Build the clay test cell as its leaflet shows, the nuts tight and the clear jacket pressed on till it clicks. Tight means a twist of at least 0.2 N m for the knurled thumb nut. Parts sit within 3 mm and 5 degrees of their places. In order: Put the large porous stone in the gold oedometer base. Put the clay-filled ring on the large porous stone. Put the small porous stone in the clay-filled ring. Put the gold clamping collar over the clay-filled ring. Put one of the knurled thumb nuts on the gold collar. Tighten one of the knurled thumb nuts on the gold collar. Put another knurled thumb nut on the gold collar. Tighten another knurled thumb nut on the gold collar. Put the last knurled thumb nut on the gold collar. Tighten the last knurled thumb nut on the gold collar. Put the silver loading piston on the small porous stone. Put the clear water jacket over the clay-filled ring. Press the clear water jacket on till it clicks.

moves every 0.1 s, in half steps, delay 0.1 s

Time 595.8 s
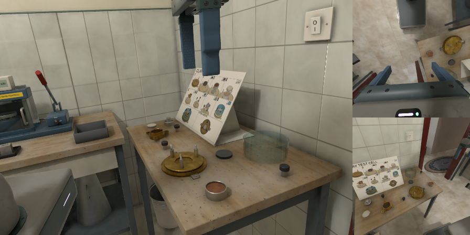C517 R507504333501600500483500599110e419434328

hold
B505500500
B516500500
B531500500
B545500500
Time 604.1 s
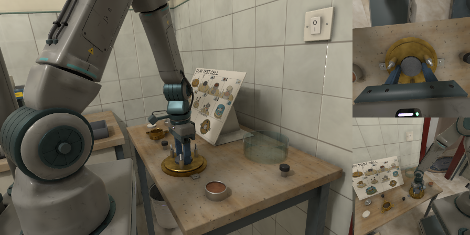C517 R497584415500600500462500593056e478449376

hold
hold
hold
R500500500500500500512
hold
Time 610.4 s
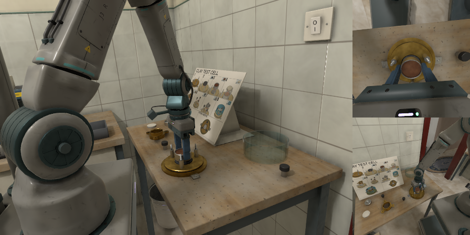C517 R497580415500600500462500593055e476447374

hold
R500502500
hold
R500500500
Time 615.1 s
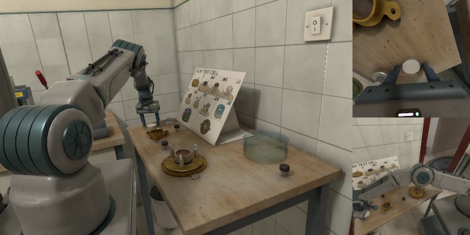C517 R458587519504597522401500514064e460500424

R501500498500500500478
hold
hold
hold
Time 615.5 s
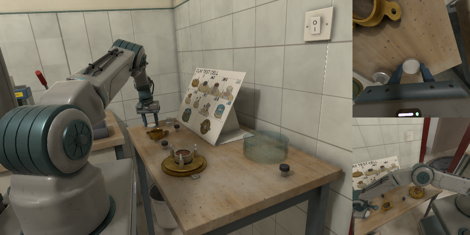C517 R458587519504597522401500514047e461500423

R498496499
R502478491500500500493
R507460478
R520456447
R532462415
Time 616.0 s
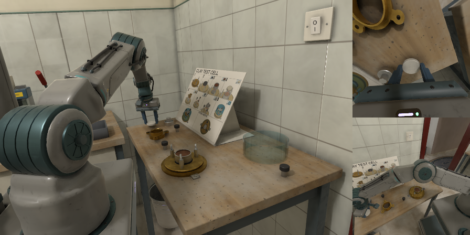C517 R459582516504597522401501514047e461495422

R541468394
R541472387499500502500
R543478386e539418426
R543482386e534426425
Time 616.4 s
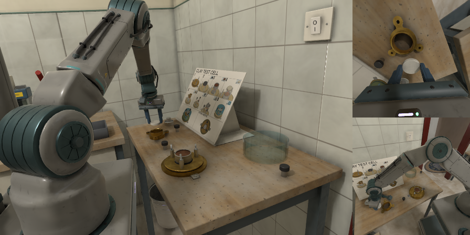C517 R467576495504597523401500514047e469474409

R544484384e527432424
R541484384
R541486384
R543486386
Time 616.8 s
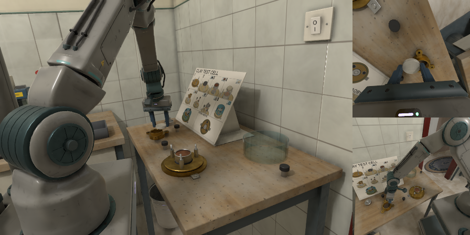C517 R476572470504597523401500514047e474459393

R543486386
R541484384
R541484384
R543486386
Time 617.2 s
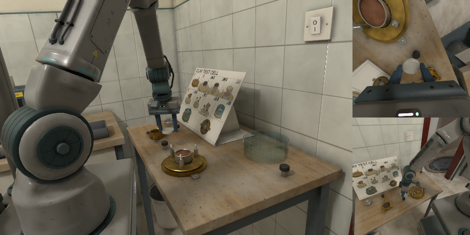C517 R485569446504597523401501514047e477449376

R541490387
R539494390
R532504405
R526516429
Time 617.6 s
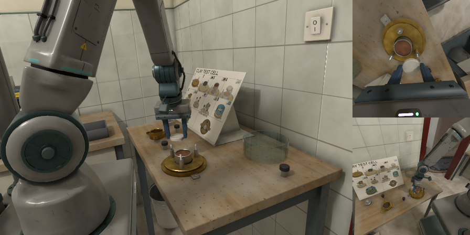C517 R494568423504597522401501514047e477442359

R516530461
R505538484
R500526497500500500500
hold
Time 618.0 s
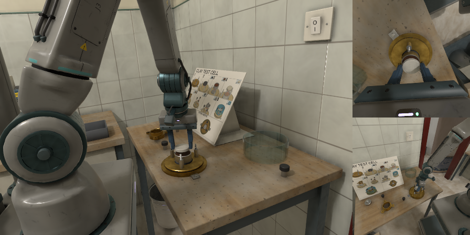C517 R497574416503597522401500514047e480443356

hold
hold
R500500500
R501502498
R503506500
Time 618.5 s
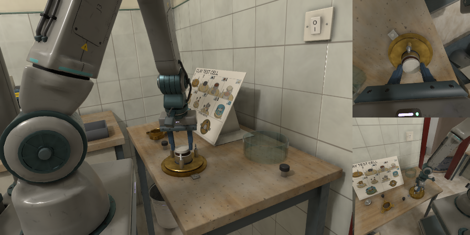C517 R497574416504597522401501514047e481443357

R502508501
R502506501
R500506500
R500506500
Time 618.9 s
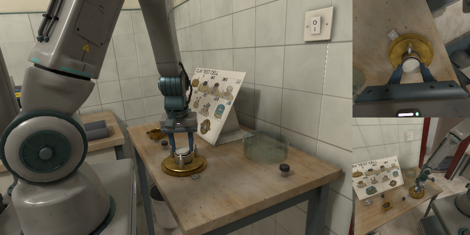C517 R497576416504597522401501514047e481444358

R500506500
R500504497
R500504497
R500502500
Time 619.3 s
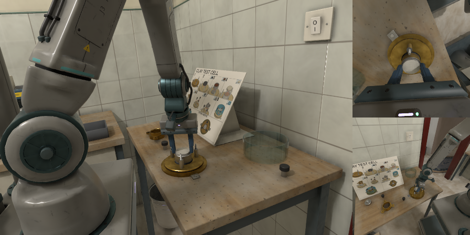C517 R497577416504597522401501514047e482444359

hold
hold
hold
R500500500500500500525
hold
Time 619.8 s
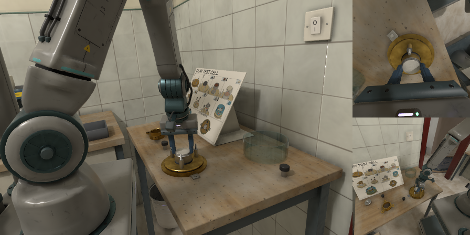C517 R497577416504597522401501514047e482444360

hold
hold
R500486500
R499464502
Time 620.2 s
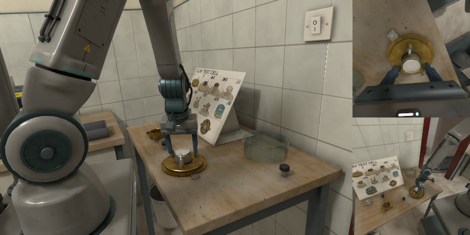C517 R497577416504597522401501514072e482444360

R494454513499500502500
R484464536496500502500
R472484564493500502500
R461496591492500501500
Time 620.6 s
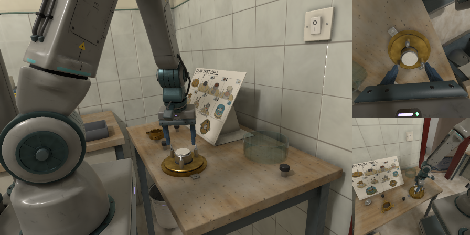C517 R496570418503598522401500514072e479442356

R457502606490500500500
R456504610489500501500
R454506612489500501500e505544583
R453508611492500501500
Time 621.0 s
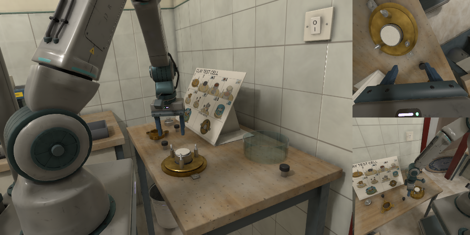C517 R487569440502599514401500514072e478447372

R453508611492500501500
R453508611490500503500
R454512609489500501500
R456516606490500500500
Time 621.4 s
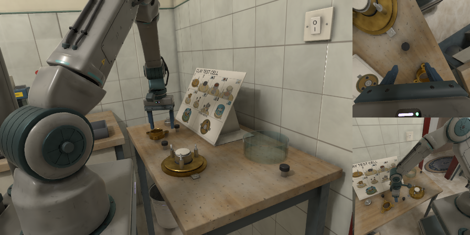C517 R476571463501600506401500514072e478459390

R464520587493500499500
R475528557
R488524528499500502500
R497512510
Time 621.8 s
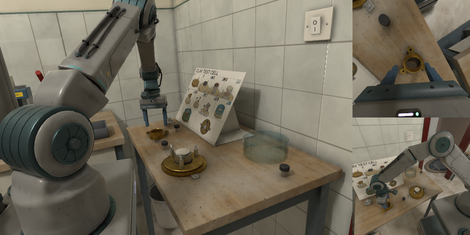C517 R469575481501600500401501514072e474472405

R500502503
hold
hold
R500514500
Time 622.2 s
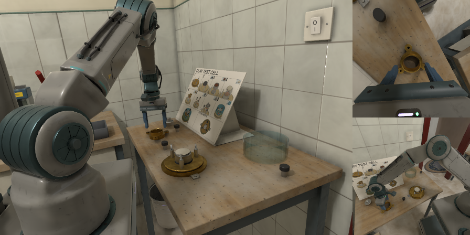C517 R468577482500600500401500514072e474474407

R498526499
R498532499
R498528499
R500518500
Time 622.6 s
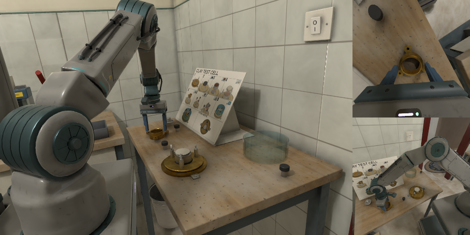C517 R468581482500600500401500514072e474476408

hold
hold
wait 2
R500500500500500500479
hold
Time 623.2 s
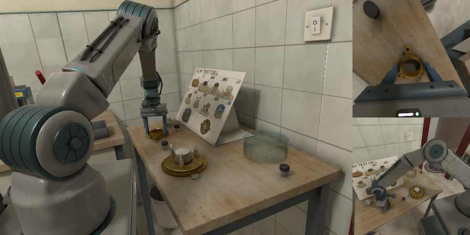C517 R468584482500600500401500514072e474477409

hold
hold
R500496497
R502478491
R509458479500500500490
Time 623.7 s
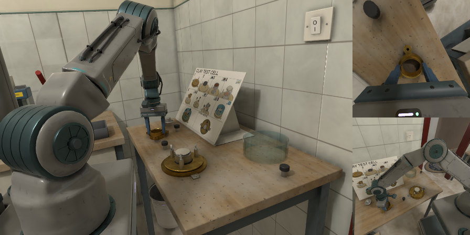C517 R468584483500600500401500514058e474477409

R521450451501502498500
R535454421500504500500
R544458400500504500500
R548462392499504502500
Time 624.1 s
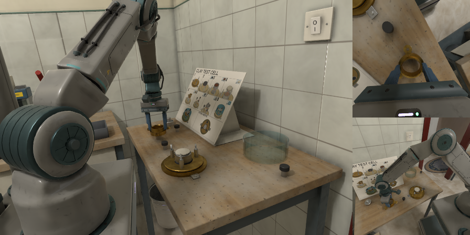C517 R472576473500600500401500515058e476467400

R546468391500504500500
R548468392500506500500
R546468391
R547470389499504502500
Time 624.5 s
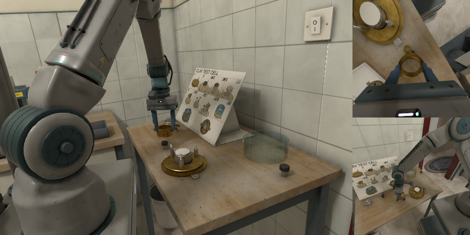C517 R482569450500600501402500519058e478454383

R547476389499506502500
R546482391
R539494403498504499500
R531506420
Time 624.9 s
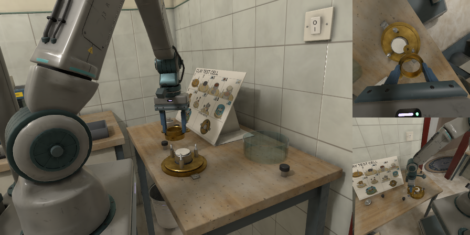C517 R492564427500600501402500522058e477444366

R519520451
R510528475e521508499
R503520492500502500500
hold
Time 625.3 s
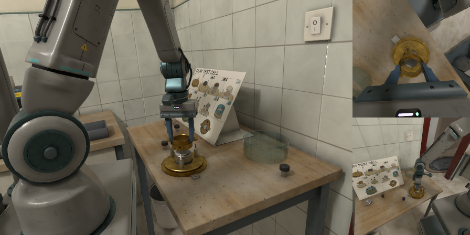C517 R497568416500600500403500523058e478443361

R500498500500500500500
hold
hold
R500500500
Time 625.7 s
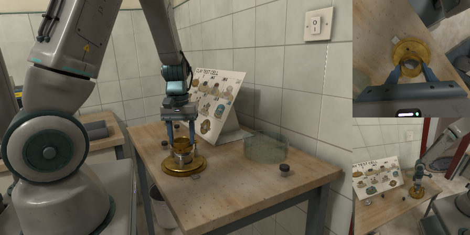C517 R497569415500600500403500524058e479444361

R497504500
R498510499
R500514500
R500516500
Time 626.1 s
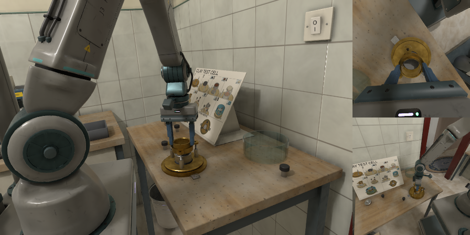C517 R497571416500600500403500524058e480444362

R500516500
R500514500
R498510499
R498506499
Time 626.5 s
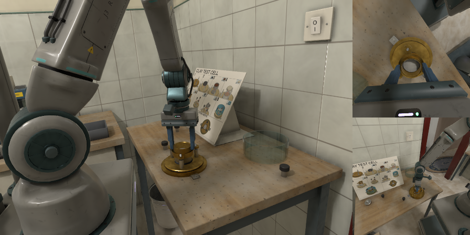C517 R497574416500600500403500524058e482446364

R500502500
R500500500
hold
hold
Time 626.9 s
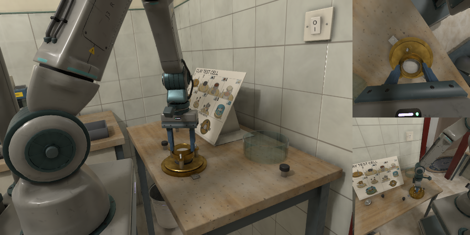C517 R497576416500600500403500524058e482446365

R500500500500500500510
R500500500500500500508
hold
hold
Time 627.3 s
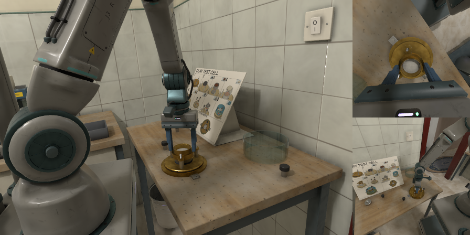C517 R497576416500600500403500524066e482446365

R500488500500498500500
R499464504500492500500
R491454518500474500500
R481464536502446501500
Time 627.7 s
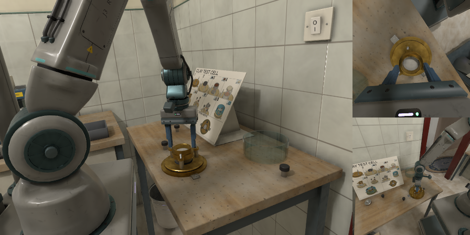C517 R497572416500600500402500521066e481445363

R471484556502418501500
R464500568500398500500
R459508574500388500500
R459512577500384500500
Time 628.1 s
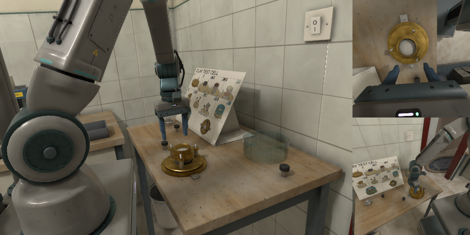C517 R490568428500600500409500458066e483447365

R460516576500388500500
R461522571500392500500
R465526559502410501500
R479532539502440501500
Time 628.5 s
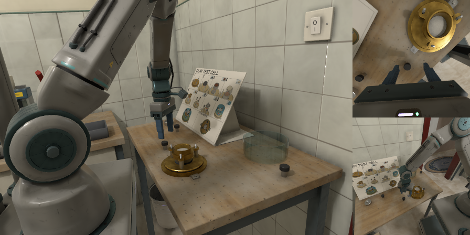C517 R481572444500600500467500406066e491456375

R489528520500470500500
R497514508500488500500
hold
hold
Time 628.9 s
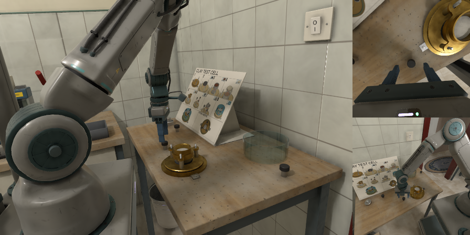C517 R479576448500600499487499401066e495463381

hold
R500516500500502500471
R500530500
R500536500500500500500
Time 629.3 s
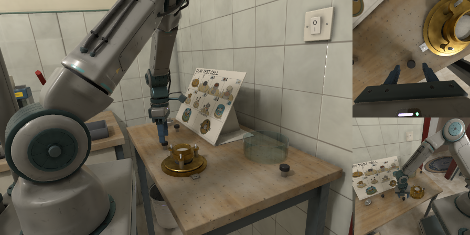C517 R479578448500600500487500401045e495463382

R500532500
R498520499
hold
R500500500
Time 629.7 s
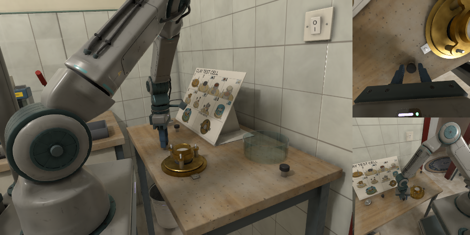C517 R479584448500600500487500401037e496466385

hold
R500500500500500500481
R500500500
hold
hold
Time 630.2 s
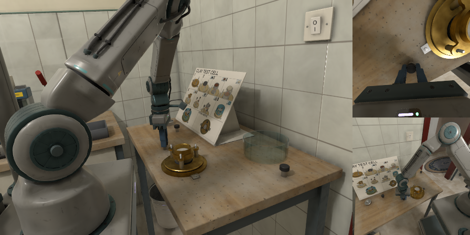C517 R479584448500600500487500401024e495466385

R501496498500500500492
R501478496500494500500
R503456490500486500500
R507448475500462500500
R512448459502438501500
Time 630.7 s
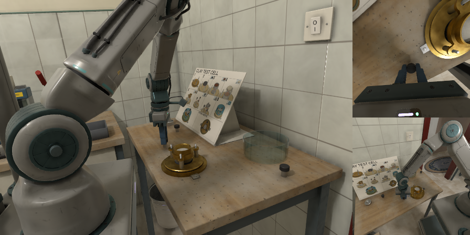C517 R480579447500600500492500400024e495464382

R517452447500418503500
R520456439499406502500
R520460437500402500500e534490419
R519464438500404500500
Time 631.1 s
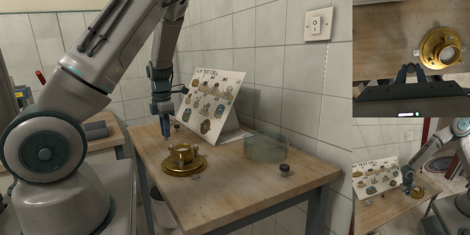C517 R483569437500600500545500411024e500459368

R518474445500414500500
R515488456499428502500
R509506469499450502500
R505520481500470500500
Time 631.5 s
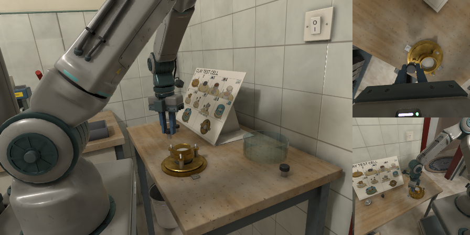C517 R487564425500600500589500454024e506458353

R501518493500488500500
hold
R500500500
hold
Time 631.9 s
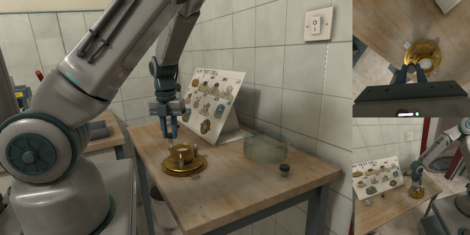C517 R487567423500600500594500466024e508460352

hold
R501504498
R500510497
R500514497
R498516499
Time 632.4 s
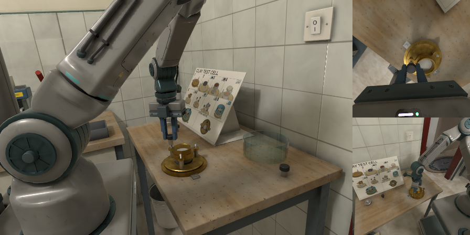C517 R487568423500600500594500466024e508461352

R500516500
R500514500500508500500
R498508499500548500500
R498506499500592500500
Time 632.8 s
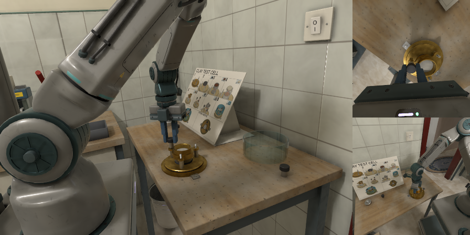C517 R488570423500600500593500464024e509461354

R498506499500616500500
R500506497500620500500
R500506497498622499500
R500506497498622499500
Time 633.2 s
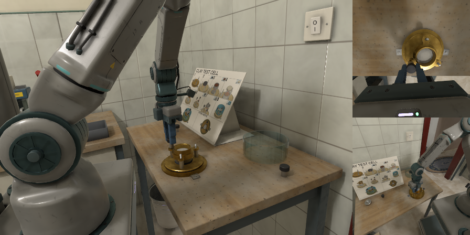C517 R487570423500600501535501406024e500455357

R500506497498622499500
R500506497497622500500
R500506497497622500500
R500506497498622499500
